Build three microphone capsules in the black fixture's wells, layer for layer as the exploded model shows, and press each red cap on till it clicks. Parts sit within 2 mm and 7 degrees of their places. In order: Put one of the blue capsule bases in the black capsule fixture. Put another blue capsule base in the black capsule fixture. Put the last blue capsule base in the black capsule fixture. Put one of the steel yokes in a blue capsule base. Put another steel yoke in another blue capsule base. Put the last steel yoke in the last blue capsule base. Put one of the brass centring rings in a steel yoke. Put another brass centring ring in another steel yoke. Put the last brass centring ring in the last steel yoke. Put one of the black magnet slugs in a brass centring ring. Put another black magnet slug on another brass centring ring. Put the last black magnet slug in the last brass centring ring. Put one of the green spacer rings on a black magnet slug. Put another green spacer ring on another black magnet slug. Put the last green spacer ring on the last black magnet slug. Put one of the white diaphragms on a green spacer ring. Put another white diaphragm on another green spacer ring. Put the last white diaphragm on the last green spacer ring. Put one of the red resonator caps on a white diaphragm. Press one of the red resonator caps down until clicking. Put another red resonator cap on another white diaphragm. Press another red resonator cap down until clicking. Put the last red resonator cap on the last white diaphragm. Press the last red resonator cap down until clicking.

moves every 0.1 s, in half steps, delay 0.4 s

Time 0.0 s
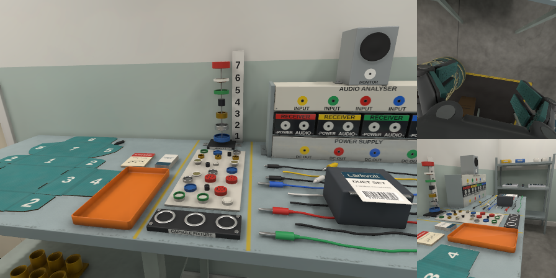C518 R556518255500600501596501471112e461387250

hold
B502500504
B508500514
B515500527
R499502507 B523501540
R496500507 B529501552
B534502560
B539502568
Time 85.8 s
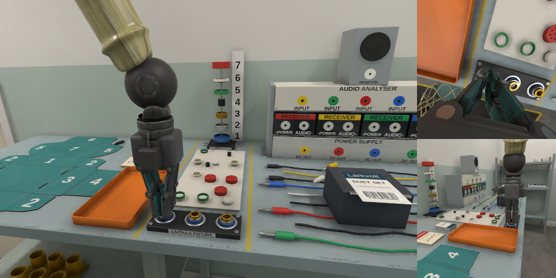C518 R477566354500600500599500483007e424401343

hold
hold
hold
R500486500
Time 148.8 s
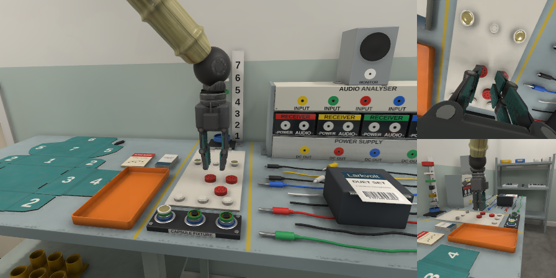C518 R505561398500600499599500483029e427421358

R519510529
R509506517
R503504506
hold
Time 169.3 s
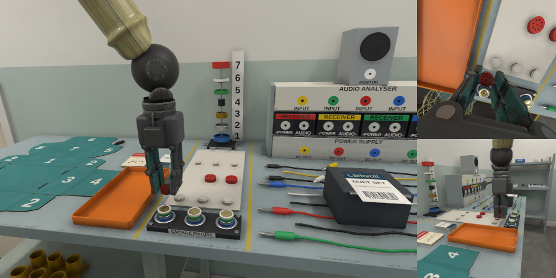C518 R477560366500600500599500483028e414403342

R499506460e537480491
R501506470e527488495
R498508484e516496501
R498508493e511500503
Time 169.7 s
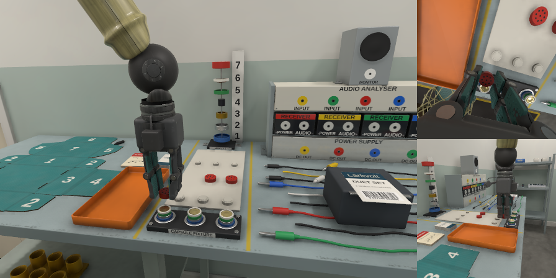C518 R477561361500600500599500483028e416401341

R500508497e509504506
R499510499e509504506
R500510500e510504507
R500508500e510504507
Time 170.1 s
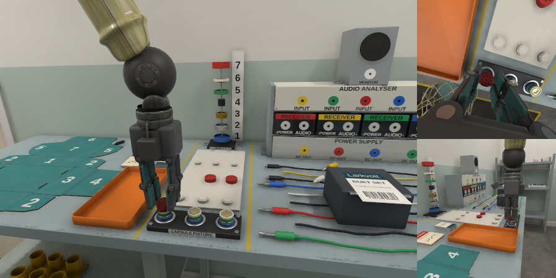C518 R477562355500600500599500483028e423398340

R500504500e506502506
Re501502501
hold
hold
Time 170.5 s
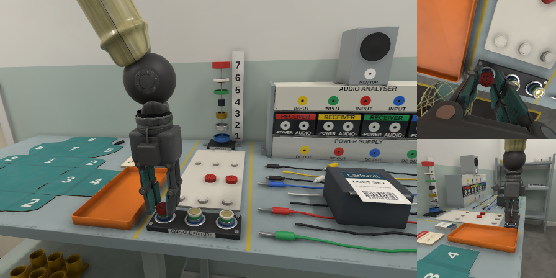C518 R477564354500600500599500483028e425399341

R500502500500500500505
hold
hold
hold
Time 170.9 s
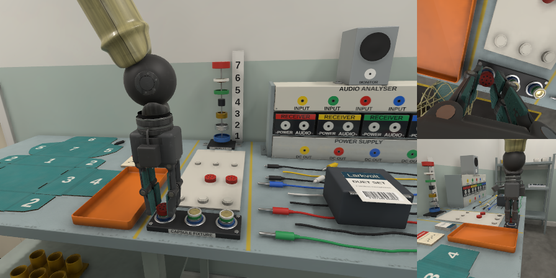C518 R477565354500600500599500483028e425399341

hold
hold
R499490499
R499480499
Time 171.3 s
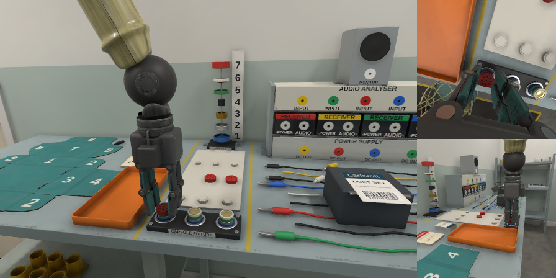C518 R477565354500600500599500483033e426400342

R499484499
R500492500
hold
R500500500
R499500499500500500467
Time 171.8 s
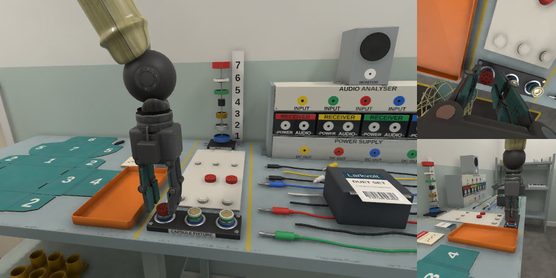C518 R477563354500600500599500483033e424399340

hold
hold
hold
hold
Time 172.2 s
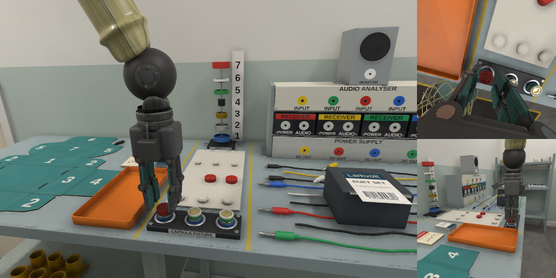C518 R477562354500600500599500483033e423398340

R499506499
R499514499
R500518500
R500516500
R500520500
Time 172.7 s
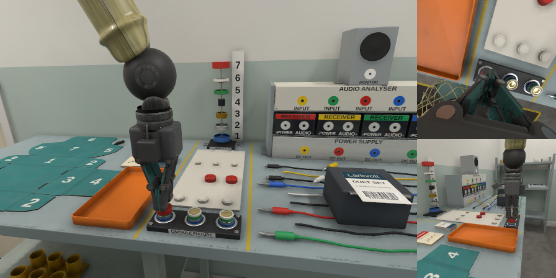C518 R477562354500600500599500483000e423398340

R500526500500500500500
R500530500
R500534500
hold
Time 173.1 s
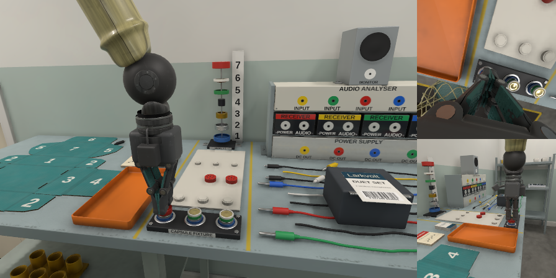C518 R477564354500600500599500483000e425399341

hold
R501510501e509504503
R500490500e489494492
R500486500
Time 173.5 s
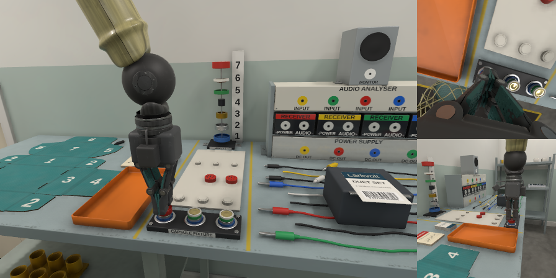C518 R477564354501600501599500483000e426399342

R501488501500500500534
R507492513
R516494529
R525494549
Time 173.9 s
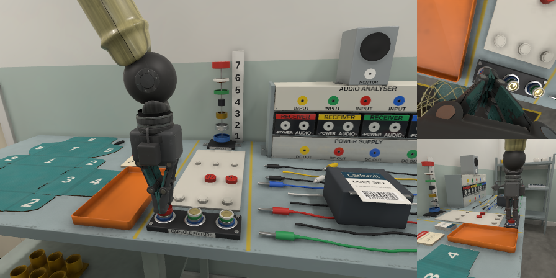C518 R477563354500600500599500483000e424399341

R532494562e492526523
R539498571
R544500578
R542502580
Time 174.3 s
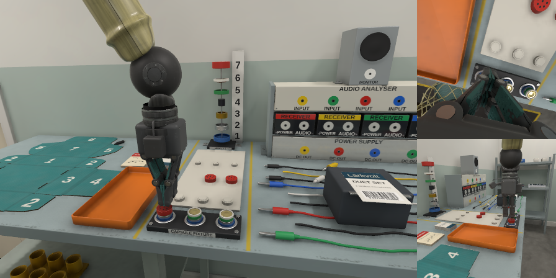C518 R480562359500600500599500483000e422400341

R541504578e515538531
R539508571
R538512567
R531516557
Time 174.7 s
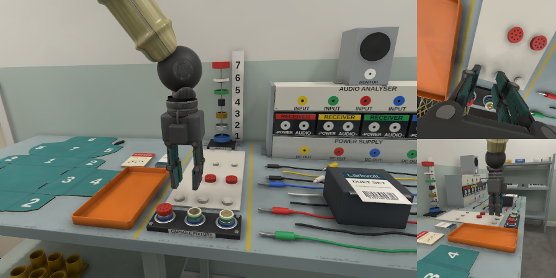C518 R489561375500600499599500483034e420407347

R522516543
R516510527
R509506514e514506505
R502502507
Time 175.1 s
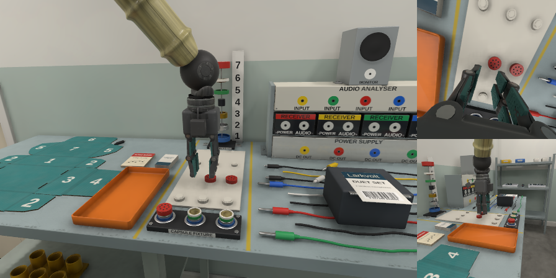C518 R497563390500600499599500483034e422417354

hold
hold
hold
hold
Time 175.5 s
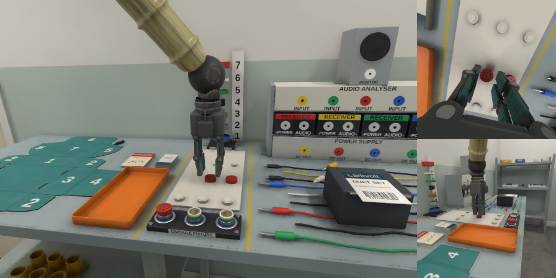C518 R500566396500600500599500483034e425422358

R500510500
R500518500
R501520499
R500516497
R499510499
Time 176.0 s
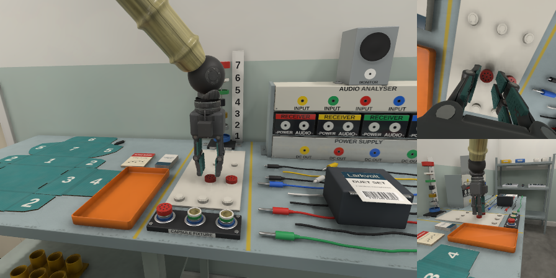C518 R500566396500600500599500483034e425421358

hold
hold
R500500500501500499492
hold
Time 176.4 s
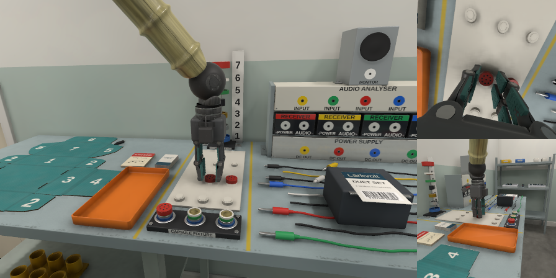C518 R500570396500600500599500483034e427424359

R499498499500500500500
hold
hold
hold
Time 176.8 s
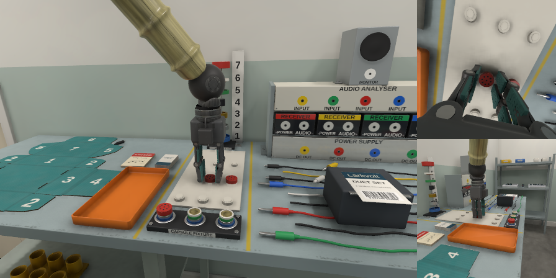C518 R500570396500600500599500483029e427424360

R500480500
R499462496e491476486
R494462480
R489472459
R486482437
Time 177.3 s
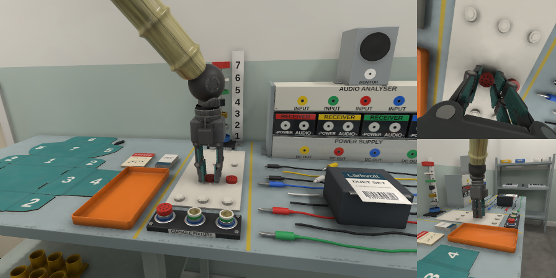C518 R500570396500600500599500483028e427424360

R482488418e504454467
R479490410e511450466
R479492410e514454469
R480494425e511464474
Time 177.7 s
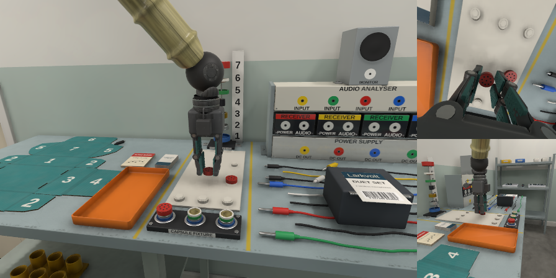C518 R499563392500600500599500483028e424418356

R486496442e508474480
R492496462e504484487
R494496477
hold
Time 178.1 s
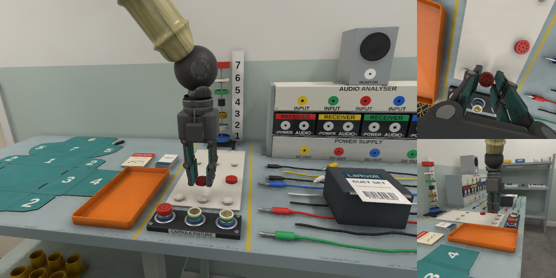C518 R495561373500600501599500483028e426407349

R499498499
hold
hold
hold
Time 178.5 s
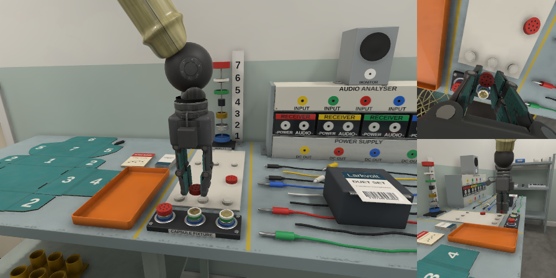C518 R493560364500600501599500483028e428403345

R500500486
R499502469
R499502458
R496504455e534480485
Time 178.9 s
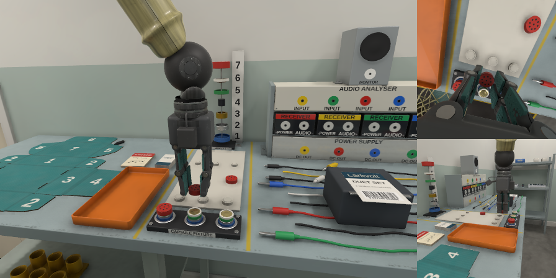C518 R493560364500600500599500483028e428403345

R496506460e535484487
R498508470e527490492
R500506483e518498498
R500506492
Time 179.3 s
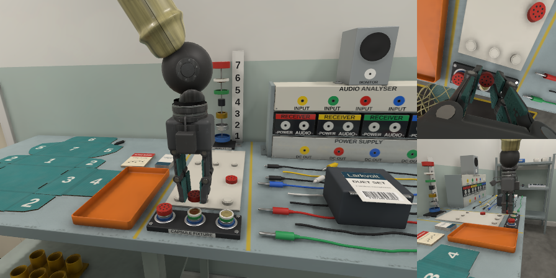C518 R493561357500600500599500483028e431401344

R500508497
R499510499
R500510500
R500510500
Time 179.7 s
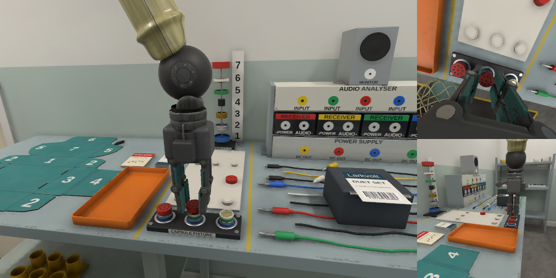C518 R492562352500600500599500483028e437398342

hold
hold
hold
R500500500
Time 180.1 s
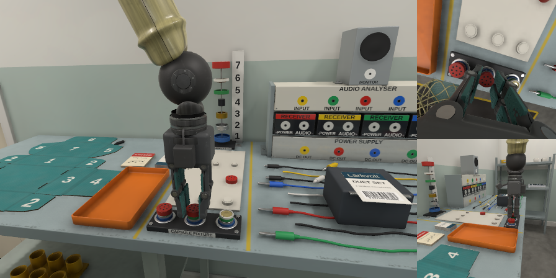C518 R492565352500600500599500483028e439399343

hold
hold
R499500501
hold
hold
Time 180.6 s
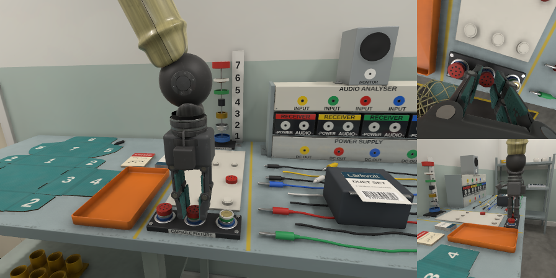C518 R492565352500600500599500483028e440399343

hold
R500500500500500500505
hold
hold
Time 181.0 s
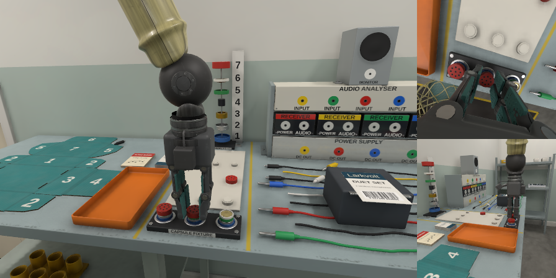C518 R492565352500600500599500483028e440399343

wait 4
R500490500
R499480499
R499484499
R500492497
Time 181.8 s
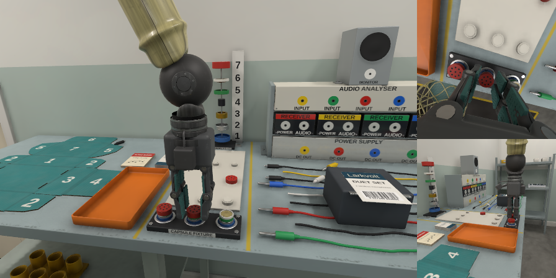C518 R492565352500600500599500483033e440400343

hold
hold
R499500499500500500467
hold
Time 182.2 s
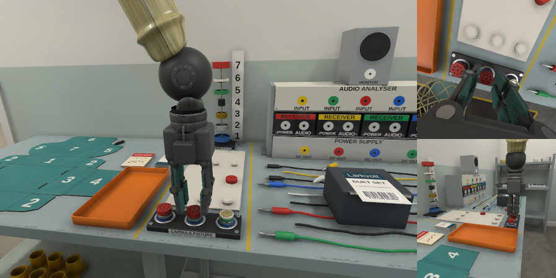C518 R492562352500600500599500483033e437398342

R500500500
hold
hold
R499506499
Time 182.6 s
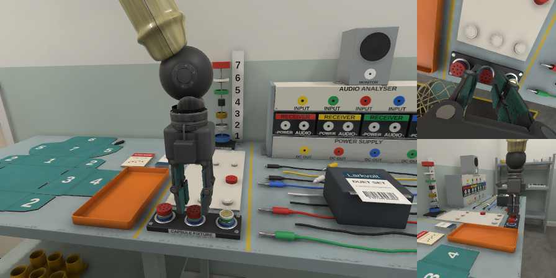C518 R493562352500600500599500483029e437398342

R499514499e520504505
R500518500e526506505
R501518501e523506505
R500520500e524510509
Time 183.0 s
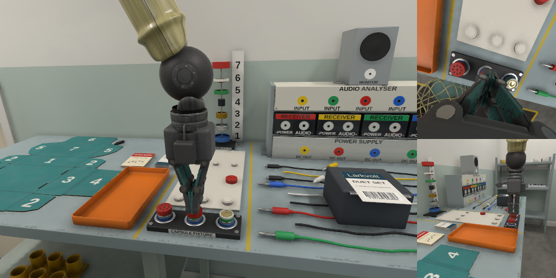C518 R493562352500600500599500483000e437398342

R500526500e527512512
R501530501e527514512
R501534501e530518512
hold
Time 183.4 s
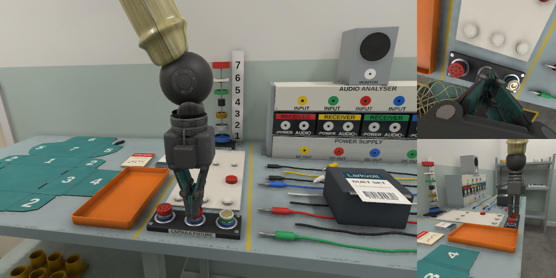C518 R493564351500600500599500483000e440399343

hold
hold
R500510500
R500492500
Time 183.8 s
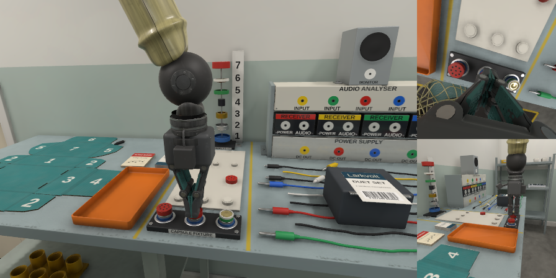C518 R493565351500600501599500483000e441399343

R500488500
R500488503500500500534
R506490514e493502504
R515494531e487510510
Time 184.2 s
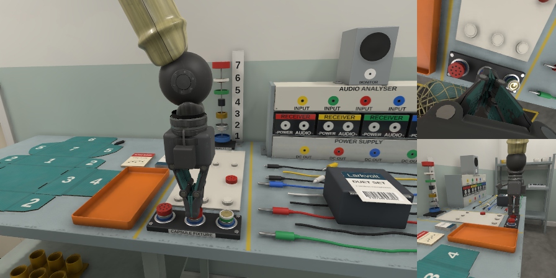C518 R493564352500600500599500483000e440399343

R525496549e482522519
R531496560e481530526
R535496570e486536529
R538498579e493538530
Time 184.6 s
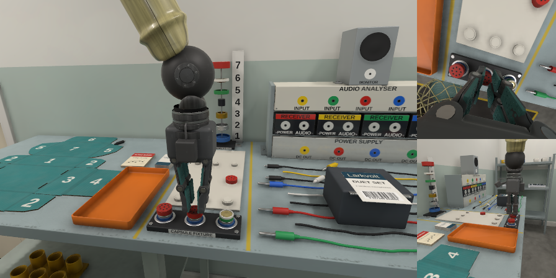C518 R494562354500600500599500483029e437399343

R541502581e499542533
R541504578e505542532
R537508574e512542531
R534512569e515542528
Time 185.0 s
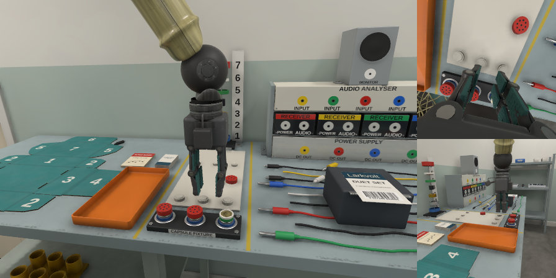C518 R501561368500600500599500483034e433405348

R529516556e516536524
R522516543
R515510528
R507506515
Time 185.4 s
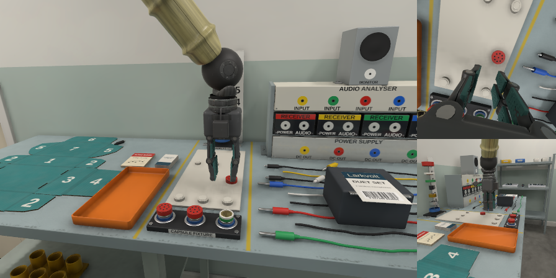C518 R509563385500600499599500483034e433415355

R502502507
hold
hold
hold
